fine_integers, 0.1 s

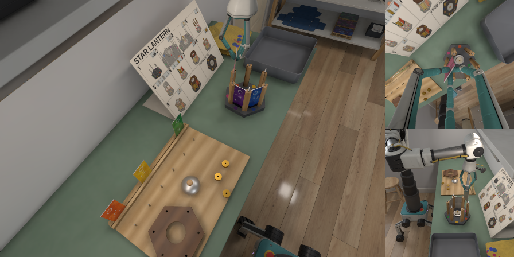R 511 -488 226, -2 6 -100, -93 -37 0, 0, tips 0 -5 198, 4 4 198, -3 4 199. Base. Camera 312 67 706, 33 -41 -85, -86 -51 -8
51109,-48773,22608,-25656,17492,782,0,0,-525,19807,389,354,19838,-318,351,19875,0,0,0

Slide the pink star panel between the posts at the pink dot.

51225,-48900,22451,-25656,17491,780,4266,0,2013,18620,-2795,-1553,17994,2717,-1569,18022,-2,-1,1
